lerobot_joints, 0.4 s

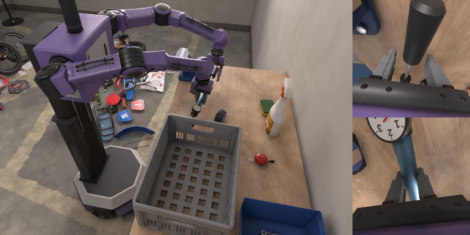R joints 107 -15 40 49 126 73 123, 581 72 940, 1 8 -100, -98 18 0, 26. L joints 91 41 74 58 -28 -90 -64, 616 269 940, -7 -42 -91, 98 -17 0, 58. Torso joints 790. Camera 636 -858 1742, -13 69 -71, 98 20 1
{"right_j1.pos": 106.7, "right_j2.pos": -15.2, "right_j3.pos": 39.7, "right_j4.pos": 48.9, "right_j5.pos": 125.5, "right_j6.pos": 73.0, "right_j7.pos": 122.6, "right_grip.pos": 28, "left_j1.pos": 90.8, "left_j2.pos": 40.9, "left_j3.pos": 73.6, "left_j4.pos": 57.6, "left_j5.pos": -28.3, "left_j6.pos": -90.2, "left_j7.pos": -64.0, "left_grip.pos": 62, "t1.pos": 790.4}

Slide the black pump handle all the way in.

{"right_j1.pos": 106.9, "right_j2.pos": -15.0, "right_j3.pos": 39.8, "right_j4.pos": 49.3, "right_j5.pos": 125.6, "right_j6.pos": 72.7, "right_j7.pos": 122.8, "right_grip.pos": 0, "left_j1.pos": 89.8, "left_j2.pos": 40.6, "left_j3.pos": 73.4, "left_j4.pos": 49.5, "left_j5.pos": -25.1, "left_j6.pos": -94.9, "left_j7.pos": -68.8, "left_grip.pos": 62, "t1.pos": 790.5}
